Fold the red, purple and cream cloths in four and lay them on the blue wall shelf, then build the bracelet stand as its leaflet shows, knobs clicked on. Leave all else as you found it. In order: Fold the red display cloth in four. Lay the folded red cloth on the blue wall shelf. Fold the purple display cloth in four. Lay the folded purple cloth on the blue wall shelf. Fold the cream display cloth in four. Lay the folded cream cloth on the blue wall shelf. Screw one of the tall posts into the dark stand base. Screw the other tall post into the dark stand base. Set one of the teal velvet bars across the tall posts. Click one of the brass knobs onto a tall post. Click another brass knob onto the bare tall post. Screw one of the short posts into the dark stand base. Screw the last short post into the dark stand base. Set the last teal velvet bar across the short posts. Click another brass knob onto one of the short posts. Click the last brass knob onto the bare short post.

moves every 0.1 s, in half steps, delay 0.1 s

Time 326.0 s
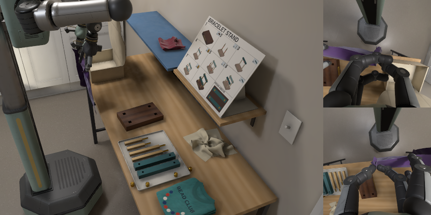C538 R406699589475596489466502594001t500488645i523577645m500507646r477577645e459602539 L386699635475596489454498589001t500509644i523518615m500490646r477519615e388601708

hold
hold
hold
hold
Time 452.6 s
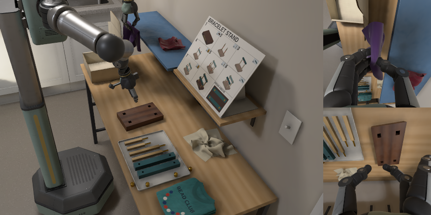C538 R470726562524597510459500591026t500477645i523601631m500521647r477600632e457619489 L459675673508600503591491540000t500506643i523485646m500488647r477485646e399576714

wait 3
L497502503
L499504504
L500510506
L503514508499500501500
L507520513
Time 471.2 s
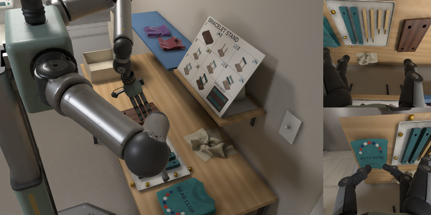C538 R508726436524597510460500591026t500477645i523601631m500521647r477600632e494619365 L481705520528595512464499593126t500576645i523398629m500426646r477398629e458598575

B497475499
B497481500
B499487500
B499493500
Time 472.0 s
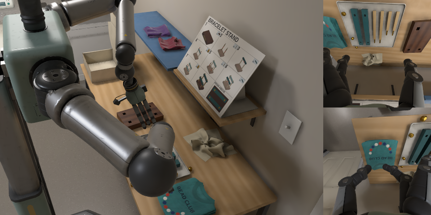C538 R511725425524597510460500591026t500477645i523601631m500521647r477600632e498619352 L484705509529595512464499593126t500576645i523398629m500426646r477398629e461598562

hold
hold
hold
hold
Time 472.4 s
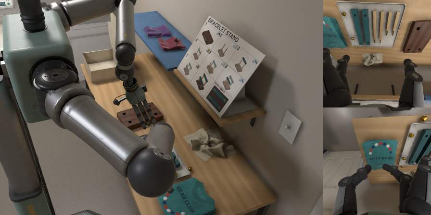C538 R511726425524597510460500591026t500477645i523601631m500521647r477600632e497619352 L484705509528595512464499593126t500576645i523398629m500426646r477398629e462598562

hold
R499498507t500498500m500502500 L496500504t500497500m500503500
R502498513t500495500m500506500 L497502509t500494500m500506500
R506500522501498499500t500494500 L498504514t500491500m500509500
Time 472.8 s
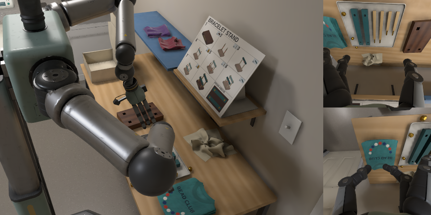C538 R511726426524597510460500591027t500476645i523601631m500522647r477600632e498619352 L484706509529595512464499593126t500574645i523398629m500428647r477398629e462598562

R511500532 L498506520501498499500t500490500m500510500
R516502545501496496500 L501510528t500490500m500510500
R520504555501494496500t500499500 L501514534500498497500t500491500m500510500
R523506557501496496500 L501514537500498497500t500493500m500510500
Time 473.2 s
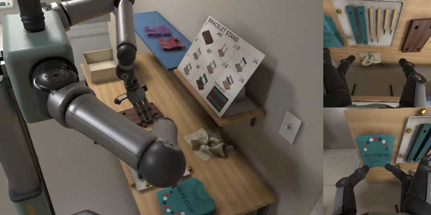C538 R514726434525596512457500590037t500471645i523601631m500527647r477600632e503619359 L485708514529595513463499593105t500563645i523398629m500440647r477398629e460599565

R522506559501496496500 L501514537500498497500t500494500m500511500
R522508556501494496500 L504516534500498497500t500494500m500511500
R523510554503494497500e527504553 L505518532501498499500t500493500m500512500
R521510553503496497500 L507518534501498499500t500492500m500512500
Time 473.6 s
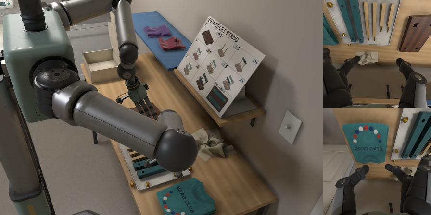C538 R519729446527595514454500589038t500471645i523601631m500527647r477600632e510621370 L486711522531594513462499592085t500556645i523398629m500453647r477398629e456602572

R521510553501496496500 L508518532500498497500t500491500m500512500
R521514553501496496500 L510518534500498497500t500491499m500512500
R521514553501494496500 L508518532501498499500t500491499m500511500
R521514553503494497500 L509518531501498499500t500491500m500505500e489510514
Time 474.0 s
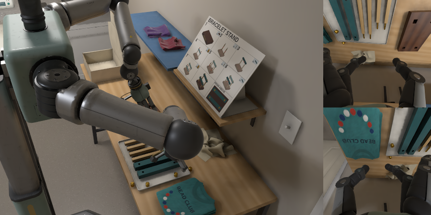C538 R525732458529594516451500587038t500471645i523601631m500527647r477600632e515623381 L488716529531594514460499592061t500546645i523398629m500467647r477398629e452605577

R523516552504496496500 L511520529500498497500t500491500m500504500e488512516
R523518549503496494500 L514522529500498497500t500490500e485510516
R521518547501494496500 L512522528500498497500t500489500e490514513
R524516550503494497500 L515520528t500498500m500504499e490516513
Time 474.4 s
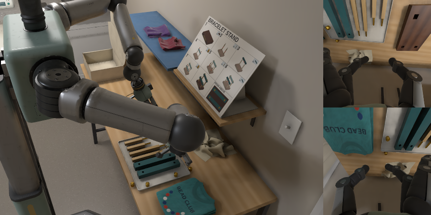C538 R530736469531593519448500585038t500471645i523601631m500527647r477600632e517626391 L491720535533593515459500591046t500536645i523398629m500472647r477398629e449608580

R523518546503496497500 L516520526501498499500t500495499i500503503m500510497r500503503e489522512
R523516546501496496500 L518520525500496497500t500498500i500499500m500499500r500499500e486530517
R523518546501494496500 L518522525500496497500m500499501e484536520
R523520546 L518524525t500497500i500499499m500495501r500499499e488530513
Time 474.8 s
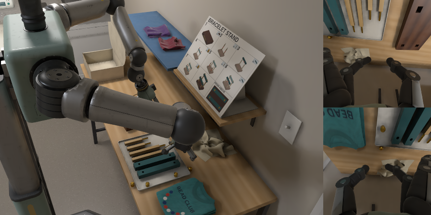C538 R535740479532592521445501584038t500471645i523601631m500527647r477600632e519630400 L495725541533593516457500590037t500532645i523397629m500477646r477398629e447612583

R524522545501496499500 L518524525501498499500
R524524545501494499500 L520524522500496497500m500498500
R524528542501494499500 L522526523500496497500i500498498
R523530543501494499500 L525526523
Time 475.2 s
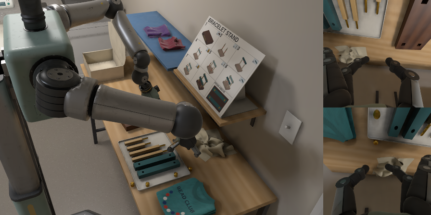C538 R541746489532592523442501581038t500471645i523601631m500527647r477600632e518633410 L500731547534592517455500589039t500530645i523399631m500473646r477399630e445617585

R524530542500494500500e492520555 L526526525501498499500
R524532542500494500500e489524556 L528528523501496499500
R524534542501494499500e486528556 L529530522500496497500e503530494
R524538539 L529530522500498497500e494542497
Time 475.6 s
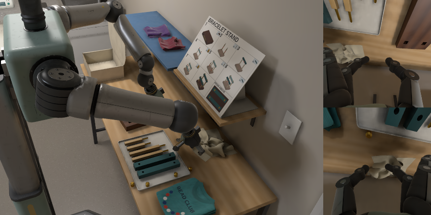C538 R546754499531592524438500579038t500471645i523601631m500527647r477600632e517638421 L506738552534592519453500588038t500529645i523399631m500473646r477399630e445621584

R525534537501496499500 L527530520500498497500
R519530532501496499500 L523526519501498499500
R515524525501496499500 L519520512501498499500
R509516514 L513512507
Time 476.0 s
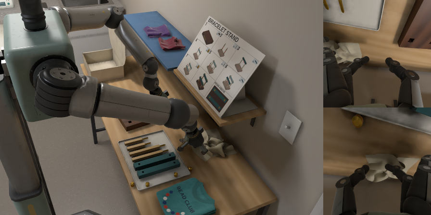C538 R552761507531592526436500577038t500471645i523601631m500527647r477600632e513644431 L512744557535592519451500587038t500529645i523399631m500473646r477399630e445628583

R504508507 L509506503
R500502503
hold
hold
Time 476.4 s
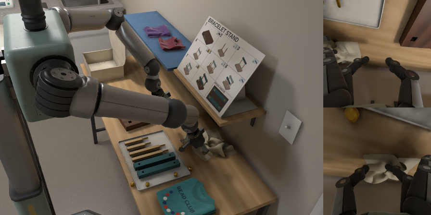C538 R553764508531591526436500576038t500471645i523601631m500527647r477600632e510647435 L514746558535591520451500587038t500529645i523399631m500473646r477399630e446630582

R499496499500498500500
hold
R500498497
hold
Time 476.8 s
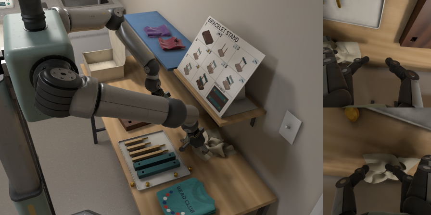C538 R553763509531591526435500576038t500471645i523601631m500527647r477600632e510647435 L514746558535591520451500587038t500529645i523399631m500473646r477399630e446630582

hold
L498498496
L500498494
hold
hold
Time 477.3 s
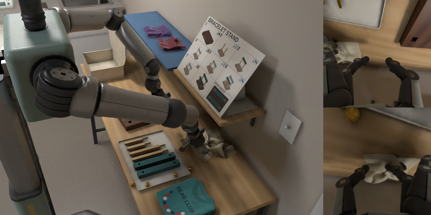C538 R553763508531591526435500576038t500471645i523601631m500527647r477600632e510647435 L514746558535591520451500587038t500529645i523399631m500473646r477399630e446630581

hold
R499498499500502500500
R500500500
R501504501500502500500
R506508503500504500500
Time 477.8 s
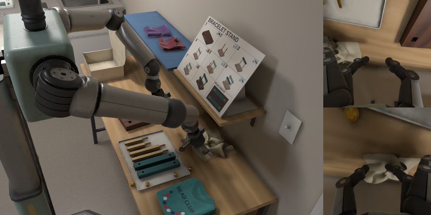C538 R553764509531592526436500576038t500471645i523601631m500527647r477600632e510647436 L514746557535591520451500587038t500529645i523399631m500473646r477399630e446630581

R507510501503506500500
R506514503503506500500
R504516501
R504516501
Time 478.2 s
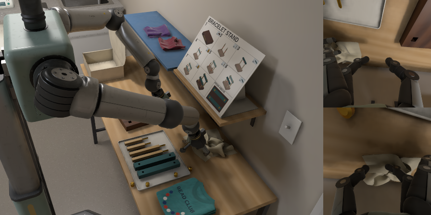C538 R555767510532591525439499579038t500471645i523601631m500527647r477600632e508650438 L514746558535591520451500587038t500529645i523399631m500473646r477399630e446630581

R503514500
R500512500
R499506499
R499504499
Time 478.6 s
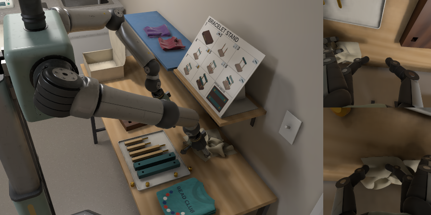C538 R556771510532591525439499579038t500471645i523601631m500527647r477600632e505653441 L514746558535591520451500587038t500529645i523399631m500473646r477399630e446630581

hold
R497498497
hold
hold
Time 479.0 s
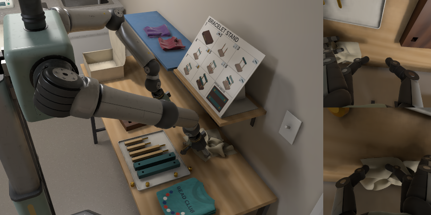C538 R556771510532591525439499579038t500471645i523601631m500527647r477600632e504654442 L514746558535591520451500587038t500529645i523399631m500473646r477399630e446630581

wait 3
R498496496
hold
R497496497
hold
hold
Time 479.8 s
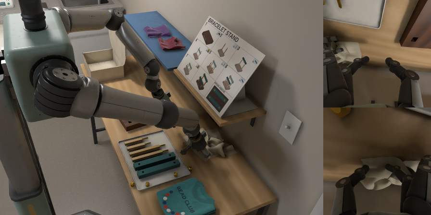C538 R556771510532591525439499579038t500471645i523601631m500527647r477600632e505654441 L514746558535591520451500587038t500529645i523399631m500473646r477399630e446630581

R497500497
hold
R497500497
R499500499
hold
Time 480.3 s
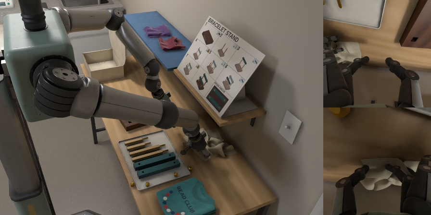C538 R556771510532591525439499579038t500471645i523601631m500527647r477600632e505654442 L514746558535591520451500587038t500529645i523399631m500473646r477399630e446630581

hold
hold
R497498497
hold
R497500497
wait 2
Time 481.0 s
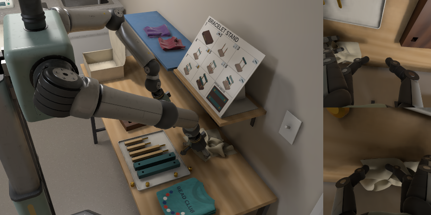C538 R556772510532591525439500579038t500471645i523601631m500527647r477600632e504654442 L514746558535591520451500587038t500529645i523399631m500473646r477399630e446630581

hold
R497498497
R499500499
hold
R497500497
hold
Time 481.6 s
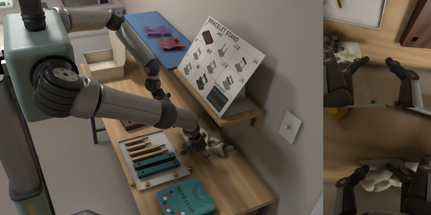C538 R556772510532591525439499579038t500471645i523601631m500527647r477600632e504655443 L514746558535591520451500587038t500529645i523399631m500473646r477399630e446630581

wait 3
R497498497
R497500497
hold
hold
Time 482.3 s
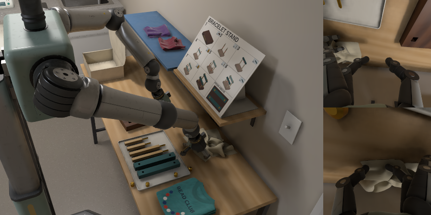C538 R556773510532591525439500579038t500471645i523601631m500527647r477600632e503655443 L514746558535591520451500587038t500529645i523399631m500473646r477399630e446630581

R499498499
hold
hold
hold
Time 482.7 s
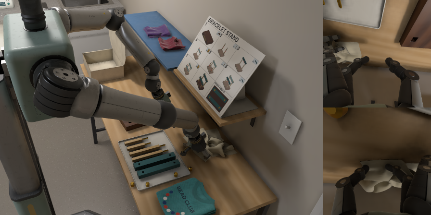C538 R556773510532591525439500579038t500471645i523601631m500527647r477600632e503655443 L514746558535591520451500587038t500529645i523399631m500473646r477399630e446630581

hold
R497498497
hold
R497500497
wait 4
R497498497
R497500497
hold
R497500497
hold
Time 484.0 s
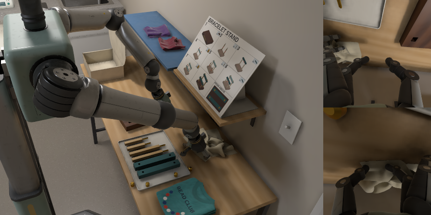C538 R556774510532591525439499579037t500471645i523601631m500527646r477600632e502656443 L514746558535591520451500587038t500529645i523399631m500473646r477399630e446630581

hold
Rt500504500i500502498m500497500r500503497
Rt500507500m500493500
Rt500511500m500490500
Rt500504499m500496499r500503497
Rt500510497i500500499m500487496r500501499
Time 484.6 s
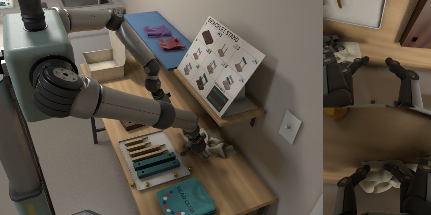C538 R556774510532591525439500579028t500476645i523600632m500521647r477599632e502656444 L514746558535591520451500587038t500529645i523399631m500473646r477399630e446630581

Rt500516494i500497502m500479491r500498502
Rt500517494i500495504m500479491r500495504
Ri500495504m500486494r500494505
Rt500505499i500496503m500496500r500494504
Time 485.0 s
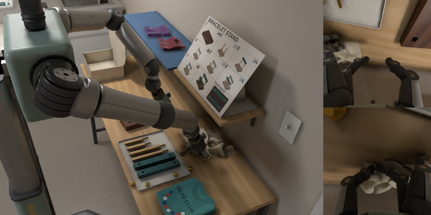C538 R556774510532591525439500579000t500488642i523594636m500505641r477596635e502656444 L514746558535591520451500587038t500529645i523399631m500473646r477399630e446630581

Rt500501501i500496503m500501502r500495504
Rt500503500m500498501
Rt500505499m500496499
Rm500496499
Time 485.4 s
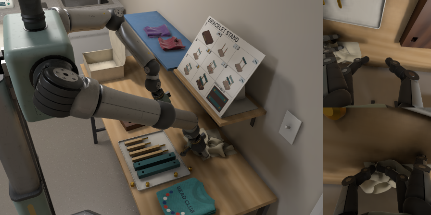C538 R556774510532591526439499579000t500488643i523591638m500506643r477589640e502656444 L514746558535591520451500587038t500529645i523399631m500473646r477399630e446630581

Rt500503499m500498500
Rt500502500m500499501r500499500
Rt500501500i500499501m500501501r500500499
Ri500501499m500501501r500501499
Ri500502498m500502501r500499500
Rt500500501i500504497m500502501r500501499
Rt500499501i500506496m500502501r500503498
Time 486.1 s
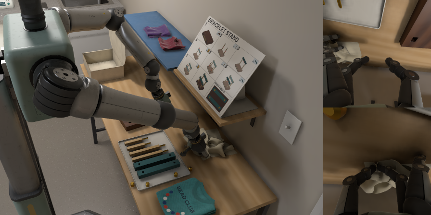C538 R556774510532591525439499579001t500489643i523591639m500508644r477589640e502656443 L514746558535591520451500587038t500529645i523399631m500473646r477399630e446630581

Ri500506495m500502501r500506496
Rt500502500i500506495m500496499r500506496
Rt500508497i500501499m500488495r500501499
R497496497t500513494i500494504m500480490r500495503
